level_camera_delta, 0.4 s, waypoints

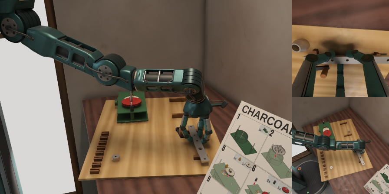R 155 531 942, 0 100 0, -46 0 -89, 33, tips 0 -25 153, 22 13 153, -20 12 153. Base. Camera 562, -2 37 93, 100 5 0

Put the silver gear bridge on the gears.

R500496500500500500485t500504498i494496498m514492493
